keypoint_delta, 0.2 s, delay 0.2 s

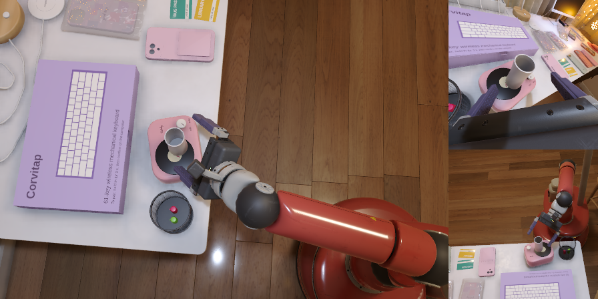R -66 887 232, -57 54 62, 34 -53 77, 109. Camera 996, 1 97 24, 100 -1 0

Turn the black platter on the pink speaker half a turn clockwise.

R469504503502506498502498504
